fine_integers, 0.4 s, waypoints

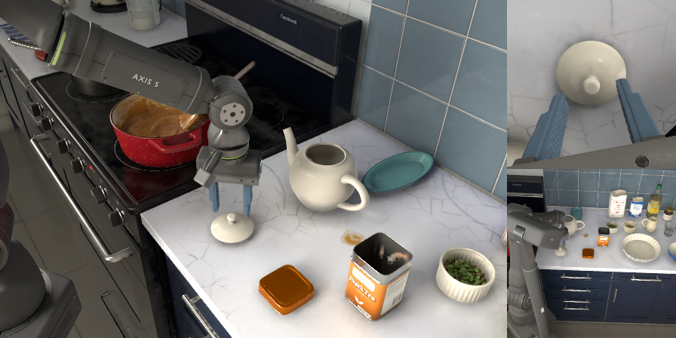R 206 -402 65, 0 0 -100, 0 100 0, 50. Camera -469 -553 675, 79 13 -60, 15 -99 0
20605,-40212,6533,-1,-31375,-11,5008

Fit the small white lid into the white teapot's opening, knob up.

20600,-40221,4025,5,-31396,7,3708
